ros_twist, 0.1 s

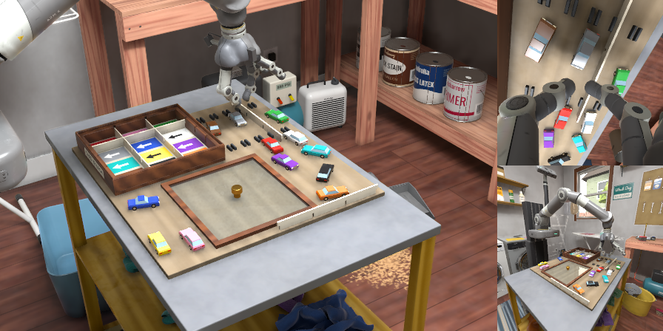R 770 138 106, 9 4 -100, 96 27 10, 12, tips 0 -19 175, 30 124 157, 0 17 178, -30 124 157. Base. Camera -33 -1313 914, 42 74 -52, 86 -51 -4

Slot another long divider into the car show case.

twist: {linear: {x: 0.113, y: -0.033, z: -0.072}, angular: {x: -0.01, y: -0.02, z: -0.74}}
gripper: {position: 0.013}
thumb: {thumb_x: 0.000, thumb_y: 0.000, thumb_z: 0.000}
index: {index_x: 0.000, index_y: 0.000, index_z: 0.000}
middle: {middle_x: 0.000, middle_y: 0.000, middle_z: 0.000}
ring: {ring_x: 0.000, ring_y: 0.000, ring_z: 0.000}
cmd_vel: {linear: {x: 0.000, y: 0.000}, angular: {z: 0.00}}
